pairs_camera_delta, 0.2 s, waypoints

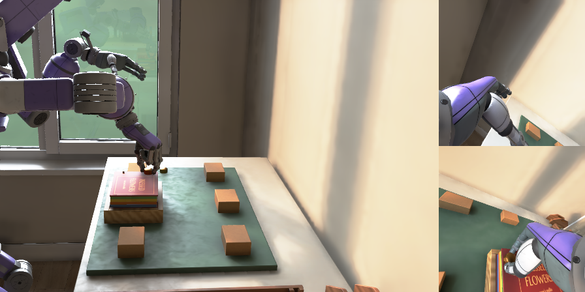R -205 66 1446, -5 95 32, 93 16 -34, 9, tips 14 30 124, 15 64 125, 7 44 67, -10 40 60. L -315 -253 1747, 60 65 -47, -72 18 -67, 96, tips 15 12 123, 21 -106 124, 4 -106 125, -13 -107 122. Base. Camera 625, 5 -95 -31

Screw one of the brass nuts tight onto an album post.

R: position x=+0 y=+1 z=+0 rotation rx=-2.3 ry=+26.1 rz=+8.9 grip=-9 thumb thumb_x=+3 thumb_y=+15 thumb_z=-4 index index_x=+2 index_y=-14 index_z=-5 middle middle_x=+0 middle_y=+0 middle_z=-2 ring ring_x=+0 ring_y=+1 ring_z=-3 | L: position x=+0 y=+0 z=+0 rotation rx=+0.0 ry=+0.0 rz=+0.0 | base forward=+0 left=+0 turn_left=+0.0
